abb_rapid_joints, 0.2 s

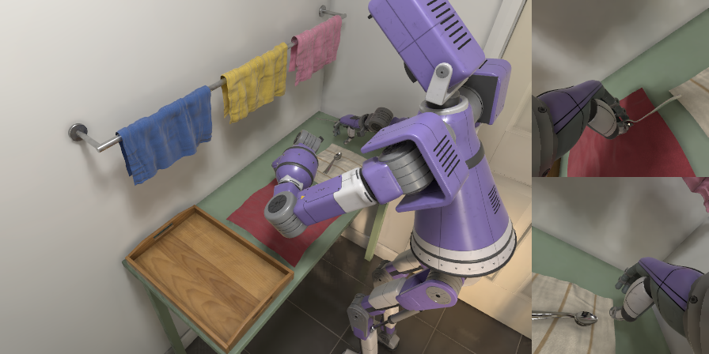R joints 8 22 -1 125 -2 -64 31, 442 -274 83, 27 -5 -96, 93 -25 28, 36, tips 15 21 124, 24 73 125, 6 73 125, -10 40 66. L joints 66 31 -70 108 26 -88 72, 461 60 73, -14 -1 -99, -99 -7 14, 0, tips 15 -35 124, 24 -49 125, 6 -49 125, -10 -43 56. Torso joints 482. Base. Camera -116 832 972, 49 -55 -68, -76 -65 -2
T_ROB_R: MoveAbsJ [7.7,22.3,-0.9,125.5,-1.7,-63.8,30.7], vmax, fine, tool0;
T_ROB_R: g_MoveTo 36.3;
T_ROB_R: Set_thumb [15.0,21.4,124.3];
T_ROB_R: Set_index [23.9,72.8,125.3];
T_ROB_R: Set_middle [6.2,72.5,125.0];
T_ROB_R: Set_ring [-10.0,40.4,65.9];
T_ROB_L: MoveAbsJ [66.2,30.8,-70.0,108.3,26.5,-87.6,72.1], vmax, fine, tool0;
T_ROB_L: g_MoveTo 0.0;
T_ROB_L: Set_thumb [15.2,-35.0,123.8];
T_ROB_L: Set_index [23.6,-49.1,124.7];
T_ROB_L: Set_middle [6.0,-49.4,124.8];
T_ROB_L: Set_ring [-10.1,-42.8,55.8];
Set_torso [482.1];
Set_base [0.0,0.0,0.0];

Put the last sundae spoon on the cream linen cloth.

T_ROB_R: MoveAbsJ [12.7,19.3,0.5,122.0,-6.1,-69.3,33.3], vmax, fine, tool0;
T_ROB_R: g_MoveTo 36.2;
T_ROB_R: Set_thumb [15.0,21.8,124.3];
T_ROB_R: Set_index [23.9,72.9,125.3];
T_ROB_R: Set_middle [6.1,72.8,125.0];
T_ROB_R: Set_ring [-10.0,40.9,65.5];
T_ROB_L: Set_thumb [15.4,-41.1,122.1];
T_ROB_L: Set_index [22.3,-44.6,122.9];
T_ROB_L: Set_middle [5.6,-45.5,122.8];
